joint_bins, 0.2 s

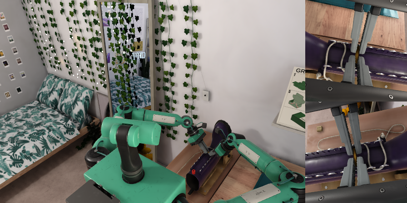R joints 86 32 -97 90 -66 49 -44, 635 -15 919, 0 64 -76, 100 -1 0, 6. L joints 88 32 -100 89 -63 48 -46, 636 20 920, -1 -64 -77, -100 1 0, 6. Torso joints 605. Base. Camera -308 -469 1903, 63 58 -51, 63 -77 -10

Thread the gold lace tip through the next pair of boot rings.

128 128 128 128 128 128 128 36 128 128 128 128 128 128 128 0 128 128 128 128
